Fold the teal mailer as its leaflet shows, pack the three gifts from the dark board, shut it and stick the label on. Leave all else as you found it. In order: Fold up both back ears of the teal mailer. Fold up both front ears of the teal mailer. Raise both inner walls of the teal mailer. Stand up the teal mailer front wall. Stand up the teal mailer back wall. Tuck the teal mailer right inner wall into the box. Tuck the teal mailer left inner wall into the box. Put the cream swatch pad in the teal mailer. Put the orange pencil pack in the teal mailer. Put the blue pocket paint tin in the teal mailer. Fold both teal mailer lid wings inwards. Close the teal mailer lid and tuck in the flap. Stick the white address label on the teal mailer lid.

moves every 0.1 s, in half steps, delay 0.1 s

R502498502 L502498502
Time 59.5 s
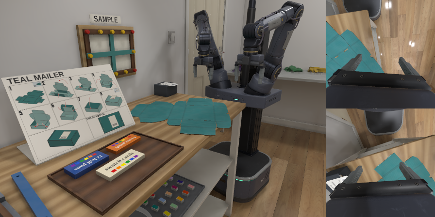C518 R559560586500600500567500426110e565467656 L601551509500600500567500426110e663470551

B499503497
B496510490
B492520479
B488531469
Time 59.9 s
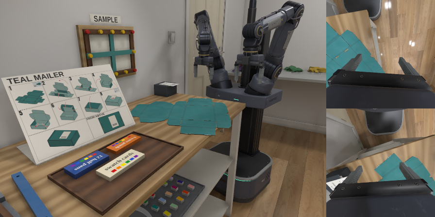C518 R560560586500600500566500425110e567467656 L600551509500600500566500425110e663470550

B485541460
B483548452
B481555445
R500500500 L500500500 B480561439
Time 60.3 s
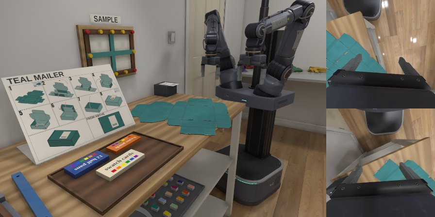C518 R572560587500600500556500417110e585467656 L602551505500600500556500417110e669470540

B479563437
B478566434
B478566434
B479562438
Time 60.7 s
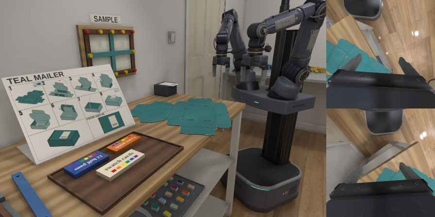C518 R589560586500600500539500408110e614467651 L603551500500600500539500408110e675470521

B480557442
B482552447
B484547453
B487538463
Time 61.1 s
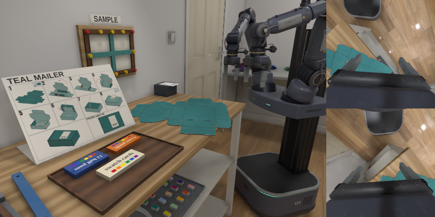C518 R603560582500600500523500403110e640467642 L602551495500600500523500403110e677470503

B490528472
B493517482
B497508492
B501506496
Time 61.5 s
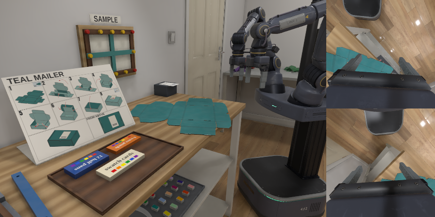C518 R609560579500600500516500401110e652467635 L602551492500600500516500401110e677470494

B505513493
B508524487
B512535481
B515543476
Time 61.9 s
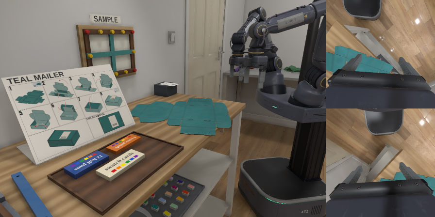C518 R608560575500600500513500401110e653467631 L598551489500600500513500401110e674470489

B518550472
B520556469
B521560466
B523564464
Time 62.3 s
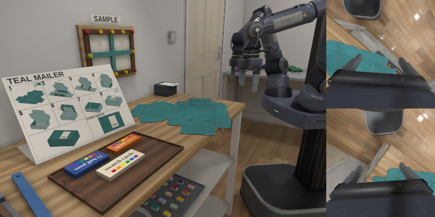C518 R604560560500600500505500400110e653467613 L587551475500600500505500400110e663470470

B523565464
B524566463
B523564464
B521558467
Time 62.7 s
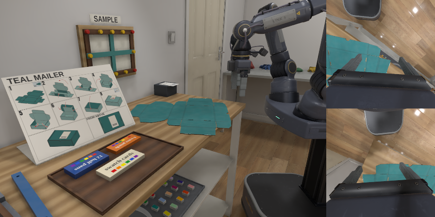C518 R596560542500600500494500400110e652467589 L570551459500600500494500400110e646470446

B520555469
B517548473
B514541478
B510530483
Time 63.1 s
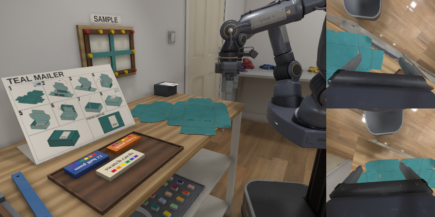C518 R589560528500600500485500401110e648467570 L556551448500600500486500401110e630470428

B507521488
B504511493
hold
hold
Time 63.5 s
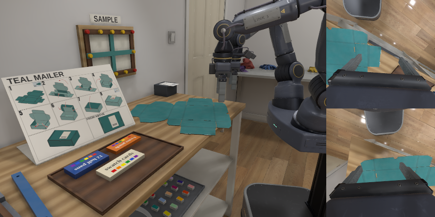C518 R587560524500600500482500402110e646467562 L551551444500600500483500402110e622470421

hold
hold
hold
hold
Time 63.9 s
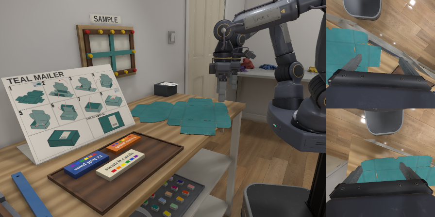C518 R587560524500600500482500402110e646467562 L551551445500600500483500402110e622470421

hold
R463508528500500500460 L475514513500500500460
R422518558500500500460 L447530529500500500460
R400526574500500500460 L430538537500500500460
R404524573500498500460 L434536536500500502460
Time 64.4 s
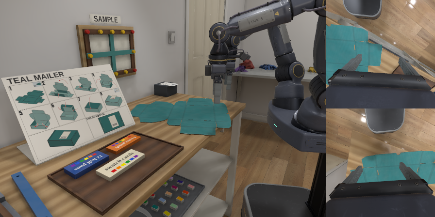C518 R579561530500600500482500402108e641469562 L546554447501600500483500402103e616472423

R408520571500498502460 L438534534500500502460
R406520571500500502460 L436536534500498500460
R407522569500500502460 L436534534500498500460
R404524571500500502460 L434536534500500502460
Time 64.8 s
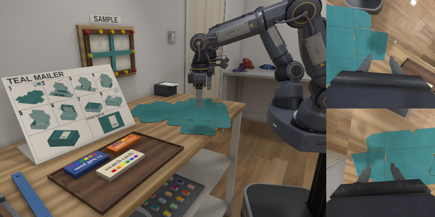C518 R558566545501600500483500401050e627476564 L531562455501600500483500401045e601479430

R404522571500500502465 L434536534500500502469
R407522569 L436534534
R407522569 L438534534
R413520566 L440532532
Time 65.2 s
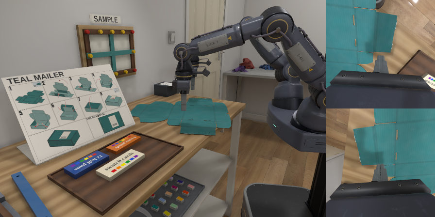C518 R538572560500600499483499401000e612488566 L517570462501600500484500401000e588490437

R446512541 L464520520
L489506507
R502494498502498502500
hold
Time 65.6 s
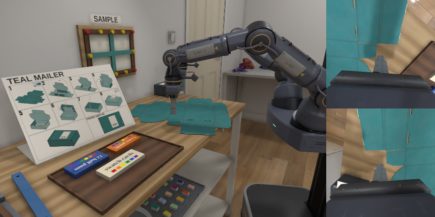C518 R525575569501600499483499401000e602500567 L508575467501600500484500401000e581498443

hold
hold
R501534494 L502534500
R501568490500502500500 L502566502
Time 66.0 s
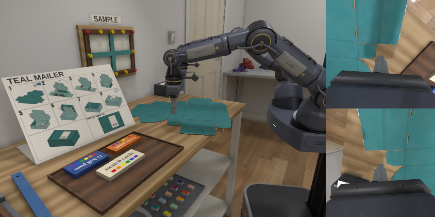C518 R525575569500600500484500401000e603499567 L508575467500600500484500401000e581498442

R501576492 L500574502
R503558494 L502556502
R504540496 L504540500
R504526498 L502526500
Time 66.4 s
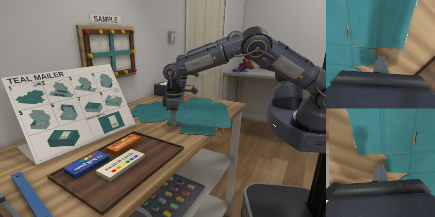C518 R525590567500600500483500401000e600504567 L508589467500600500484500401000e578503443

R502510500 L500512500
R502510500
hold
hold
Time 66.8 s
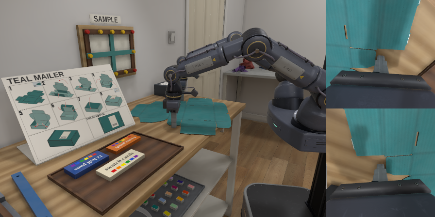C518 R525591567500600500483500401000e599505567 L508591467500600500484500401000e578504443

hold
R501506492 L503504508
R499504486 L504502517
R500502484 L504500519
R499500486 L503498512
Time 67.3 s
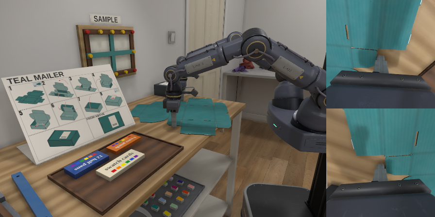C518 R525591567500600501483501401000e599505566 L509591468500600499484499401000e578504444

R501484488 L503482508
R501466488 L503466510
R502452482 L504450517
R500452480 L506452519
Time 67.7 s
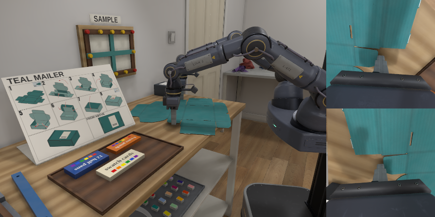C518 R525587565500600501483501401000e599504566 L509587469500600499484499401000e578503445

R501480492 L503478506
R503508510 L501510490
R504534517 L500534482
R505542513 L499544486
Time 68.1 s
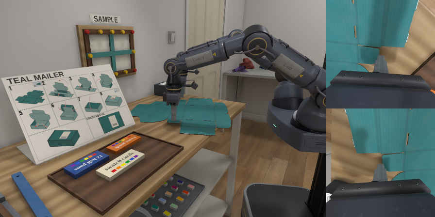C518 R525585566500600500483500401000e600502565 L509585469500600500484500401000e579501445

R502532500 L502532498
R501512490 L503510508
R500482484 L504482517
R500460480 L506462521
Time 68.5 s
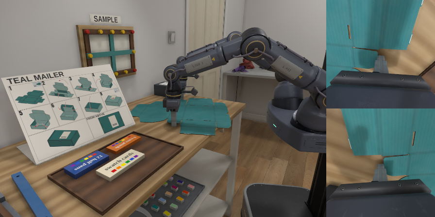C518 R525590566500600500483500401000e599504566 L509590469500600499484499401000e578503444

R497450470 L507452531
R496456459 L510454539
R493460447 L511460551
R492466437 L512466562
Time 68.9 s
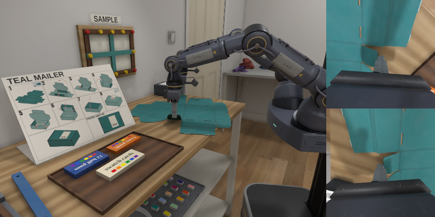C518 R524580561500600501483501402000e600501563 L510580474500600499484499401000e580500447

R491482431 L513482568
R490490437496500502500 L512490564506500501500
R493506435478500504500 L514506564522500498500
R492522437459500506500 L514522564541500494500
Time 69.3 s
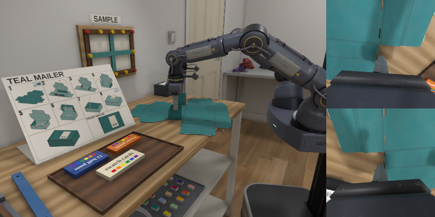C518 R522577547499600497483497401000e599501557 L512577488500600503483503401000e581500453

R493536447451500507500 L511534553549500491500
R495540455453500509500 L508538543547500493500
R497538468463500508500 L507538531537500496500
R498532480475500506500e494534536 L506532521524500496500
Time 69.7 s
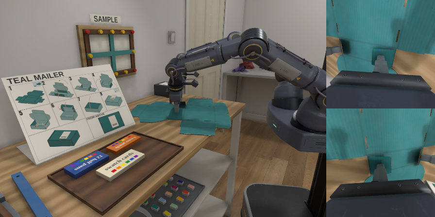C518 R520585536494594465484465408000e598505565 L513585498506594534485535408000e577504445

R501518490 L505518509512500497500
R502502498498500500500 L504502500502500500500
R505474513514500497500 L501474486486500503500
R507448529529500495500 L497448470471500505500
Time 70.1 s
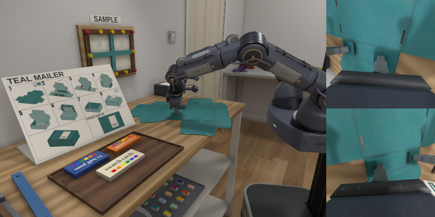C518 R520588535493591459485459410000e598509570 L514587500507591540485541410000e576507442

R511440549541500494500 L493440449459500508500
R516452562545500493500 L495450435455500507500
R534468566539500494500 L511470429461500506500
R557482556529500495500 L534484427471500505500
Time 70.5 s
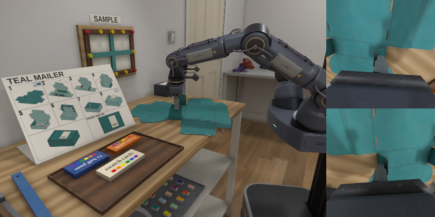C518 R522577545498599487483487402000e600502562 L513577489502599513483513402000e580500448

R588492543516500498500 L569492433482500502500e544440462
R610498527508500499500 L595496439
R622498522 L609498441
R621500518502500498500 L610500443498500500500
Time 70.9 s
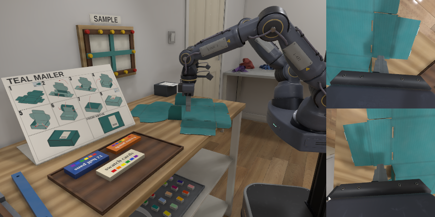C518 R541576554499600498483498401000e611488565 L528575475500600502483502401000e590487441

R623500519502500498500 L610502443
R623500519502500498500 L608500443496500500500
R623500519502500498500 L609500441
R611500517 L600500448
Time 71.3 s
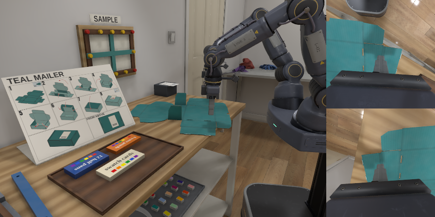C518 R567576558499600499483499401000e630476569 L550576463499600501483500401000e606475431

R571500511 L566500466
R526500503 L523500488
hold
L500500500
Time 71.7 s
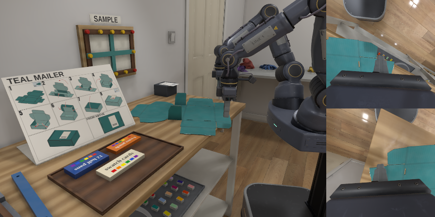C518 R579576560500600500483499401000e642471571 L561576457500600500483500401000e617471425

hold
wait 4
L502498500
R504498500
hold
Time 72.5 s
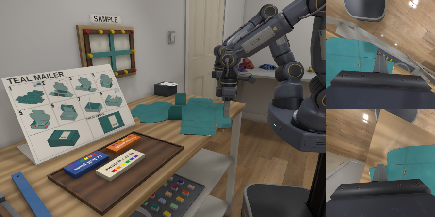C518 R579576559500600500483500401000e641471571 L561576457500600500483500401000e617471425

hold
hold
R503528494 L502526500
R503556488 L502554500
R501562488502502500500 L502564500500502500500
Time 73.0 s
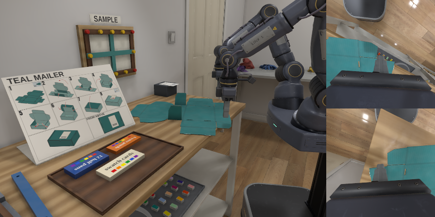C518 R579578559500600500483500401000e641471571 L562578457500600500483500401000e615471426

R501550490 L502552500
R503536492 L502536498
R502526496 L502524500
R501512492 L503512508
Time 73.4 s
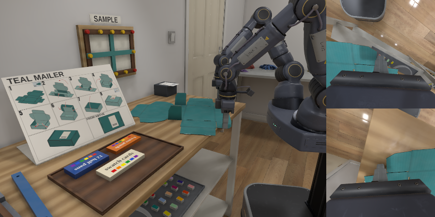C518 R579589557500600500482500402000e633474570 L561589457500600500482500402000e608474428

R499502486 L504504517
hold
R501498492 L504496504
R501484492 L504480504
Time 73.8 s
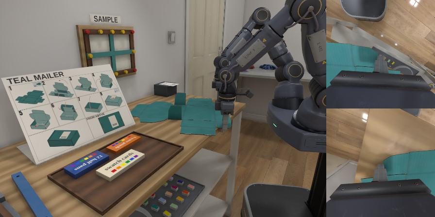C518 R579591556500600501482501402000e631475569 L562591459500600500482500402000e607475430

R501466488 L503464508
R500452482 L504452517
R498454482 L504454519
R498478496 L502478504
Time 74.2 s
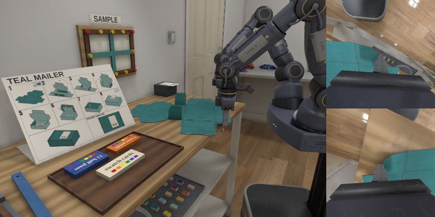C518 R579585554500600501482501402000e635473568 L562585460500600500482500402000e611473429

R503508512 L499510488
R504534519498500500500 L498536482500500500500
R505544513 L499544486
R502534500 L500532498
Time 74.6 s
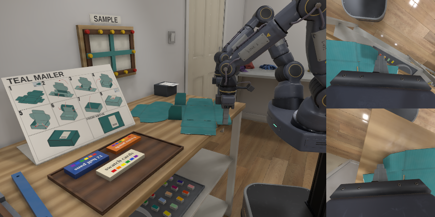C518 R579586555500600500482500402000e635473569 L562586459500600500482500402000e610473428

R501512490 L503512508
R500482484 L506484517
R498462480 L506462521
R495454469 L507452531
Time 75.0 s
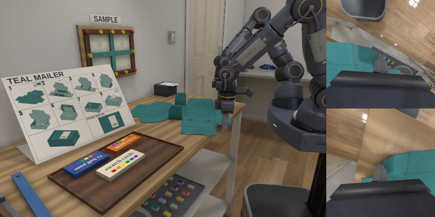C518 R579589555500600500482501402000e632474569 L562589459500600499483499402000e608474430

R494454461 L508454539
R491460451 L509460549
R490466441 L512468558
R489480435e489502485 L513482566
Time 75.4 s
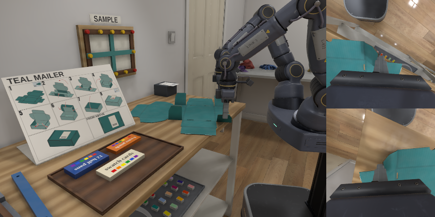C518 R578579549500600501482501402000e636472566 L563579465500600499483499402000e613471430

R490488437496500502500 L512488562504500500500
R493506435478500504500 L514506564522500496500
R493524435459500508500 L514522564543500492500
R492536445451500509500 L510536555549500491500
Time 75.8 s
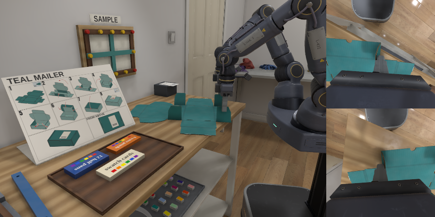C518 R575577535499600494482494402000e634472564 L566577479501600505482506402000e612472434

R492540457453500509500 L510540543545500493500
R495536471465500507500 L507538529535500495500
R498532482477500506500 L504530519524500496500
R499518490488500503500 L503518508
